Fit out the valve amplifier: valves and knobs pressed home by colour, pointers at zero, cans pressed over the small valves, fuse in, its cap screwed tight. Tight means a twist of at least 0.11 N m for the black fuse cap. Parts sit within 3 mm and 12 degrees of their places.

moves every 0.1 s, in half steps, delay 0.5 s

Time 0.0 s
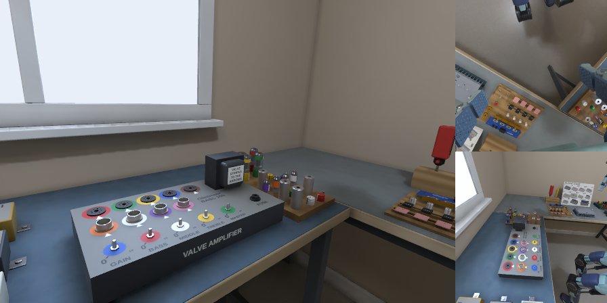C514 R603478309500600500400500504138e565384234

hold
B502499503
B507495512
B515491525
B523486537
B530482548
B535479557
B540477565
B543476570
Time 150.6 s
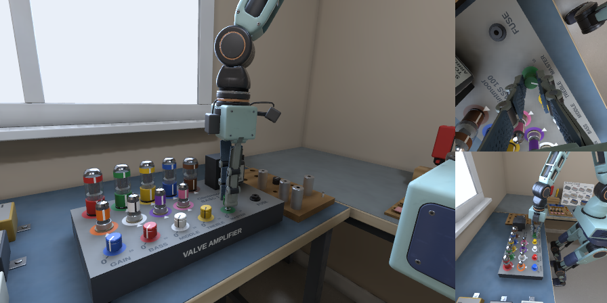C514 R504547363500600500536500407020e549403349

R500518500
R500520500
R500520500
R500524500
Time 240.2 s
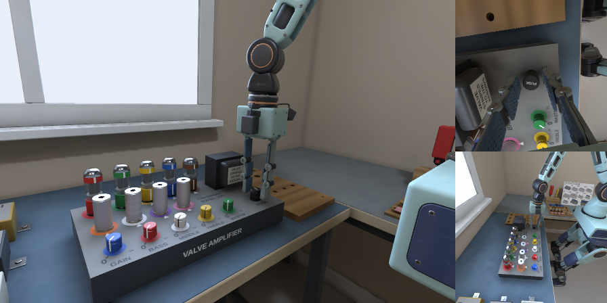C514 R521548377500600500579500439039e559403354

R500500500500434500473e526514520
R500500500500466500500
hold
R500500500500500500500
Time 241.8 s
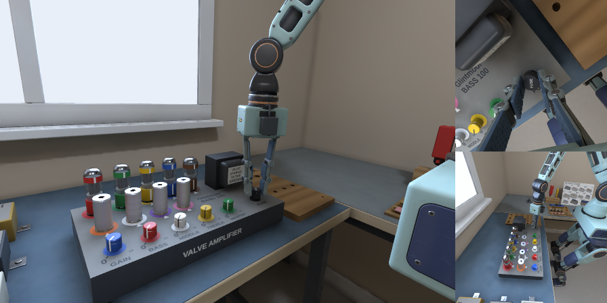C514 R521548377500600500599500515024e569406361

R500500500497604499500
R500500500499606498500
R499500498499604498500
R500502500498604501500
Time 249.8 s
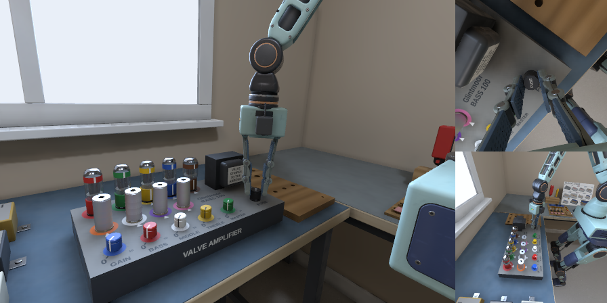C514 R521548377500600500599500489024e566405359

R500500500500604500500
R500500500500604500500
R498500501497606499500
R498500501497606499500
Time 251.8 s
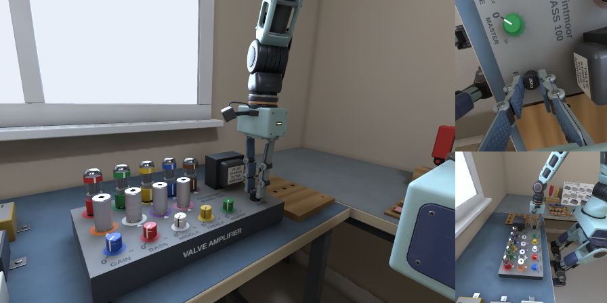C514 R521548377500600500453500588024e534403334

R502502499497604499500
R501502497497604499500
R501502497497602499500
R501502497497586499500
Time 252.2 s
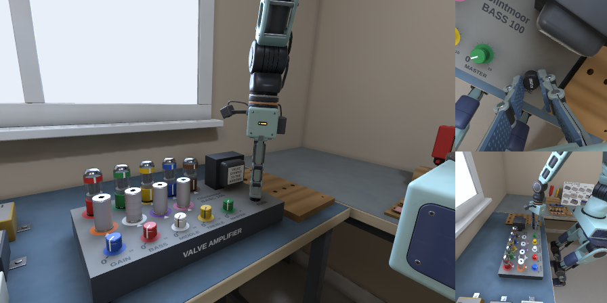C514 R521548377500600501521499598024e530404330

R499502498498564501500
R499502498500538500500
hold
hold
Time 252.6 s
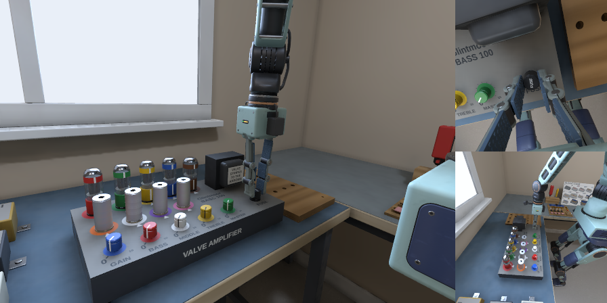C514 R521548377500600501584500554024e522407324

R499502498498500501514
hold
hold
hold
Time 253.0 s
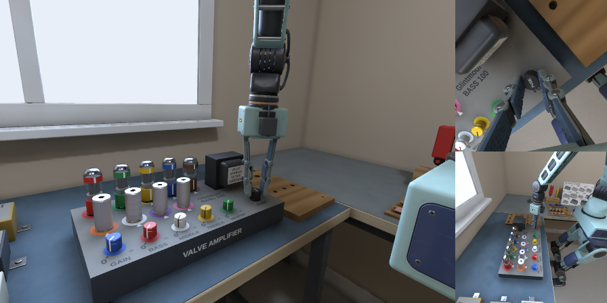C514 R521548377500600501599500517025e518410321

R500500500500496500500
R500500500500486500500
R500498500500474500500
R500498500500468500500
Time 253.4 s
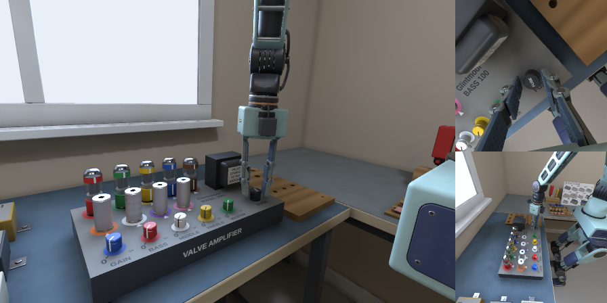C514 R521548377500600500599500517039e518410321

R500500500500468500500
R500500500500480500500
R500500500
hold
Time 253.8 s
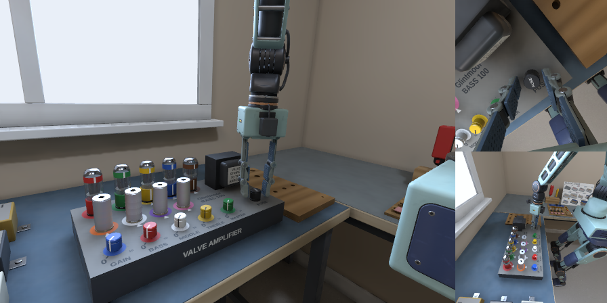C514 R521548377500600500597500524039e518410321

R500500500500502500473
hold
hold
hold
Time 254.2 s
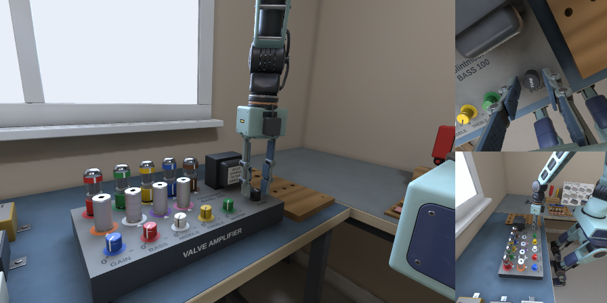C514 R521548377500600500591500541039e520409323

hold
hold
R499500498500502500500
R499500498500514500500
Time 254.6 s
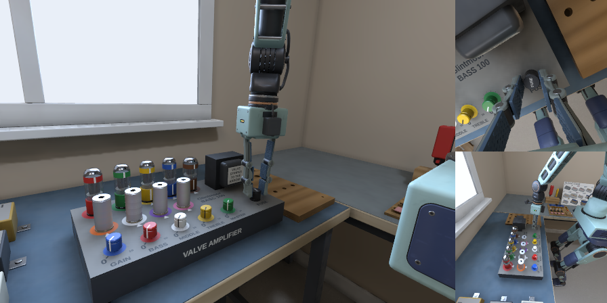C514 R521548377500600500591500540025e520409323

R499500498500526500500
R499500498500534500500
R499500498500534500500
R497500499500522500500
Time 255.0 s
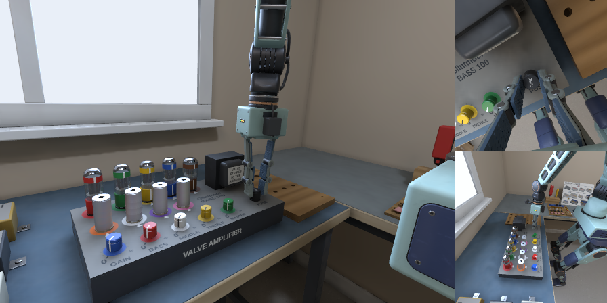C514 R521548377500600500592500540025e520409323

hold
hold
R497500499498502501511
hold
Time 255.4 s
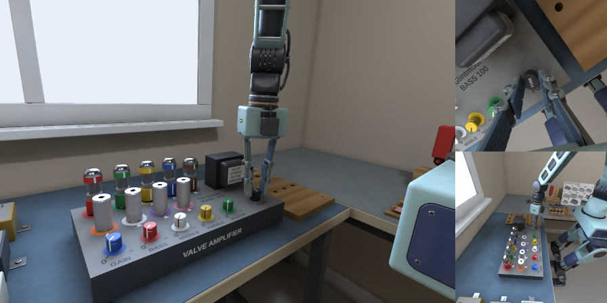C514 R521548377500600500597500523025e519410321

R500500500
hold
R503498501
R503484501
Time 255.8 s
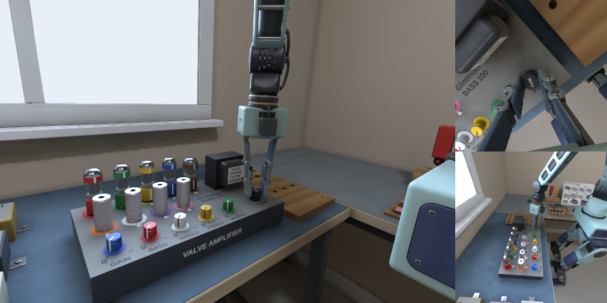C514 R521548377500600501598500518025e518410320

R500464500500496500500
R499436498500480500500
R500412500502464499500
R503398497502452499500
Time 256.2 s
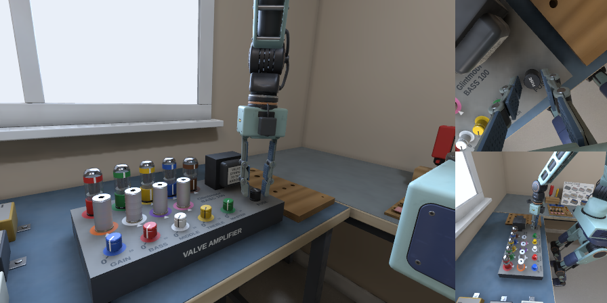C514 R521547377500600500599500517036e518410321

R507394491500446500500
R520400476499450498500
R533414460499458498500
R537440454499470498500e608458467
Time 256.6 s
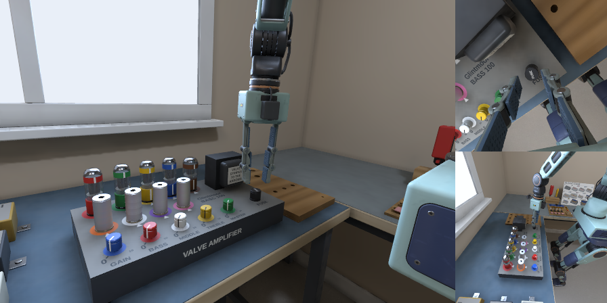C514 R521537377500600500596500527036e522406317

R533466460499482498500e583474476
R521486472499492498500e548488486
R513494484499496498500e524494490
R506496493e506498493
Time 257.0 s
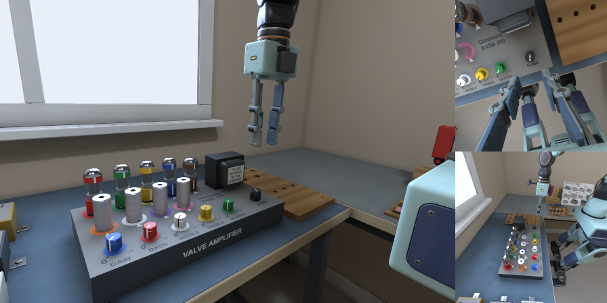C514 R524515373500600501580500560036e541393307

Re499500498
hold
hold
hold
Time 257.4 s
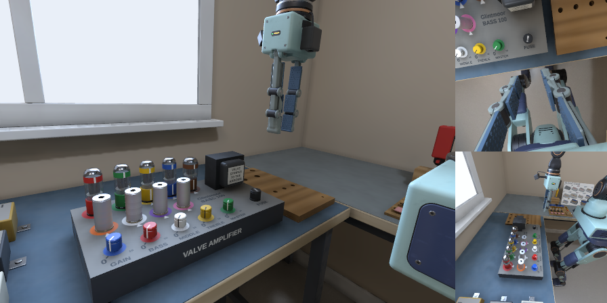C514 R529509365499600500572500569036e561386302

hold
hold
hold
hold
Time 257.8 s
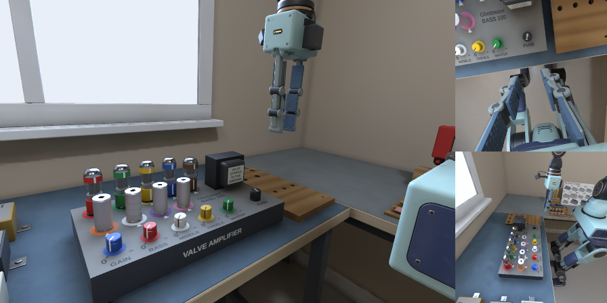C514 R530508365500600500572500569036e561386302

hold
hold
hold
hold
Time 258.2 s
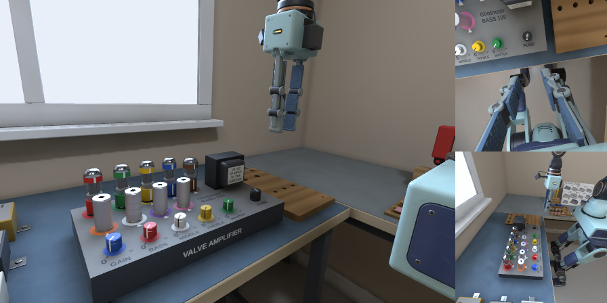C514 R530508365500600500572500569036e561386302

hold
hold
hold
hold
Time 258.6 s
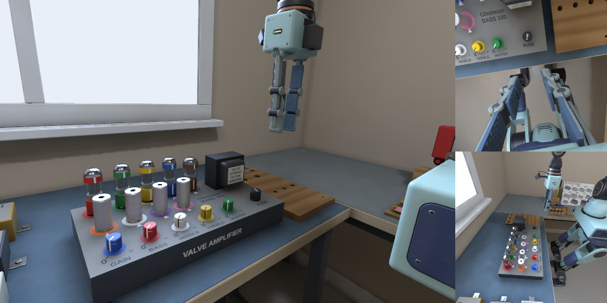C514 R530508365500600500572500569036e561386302

done
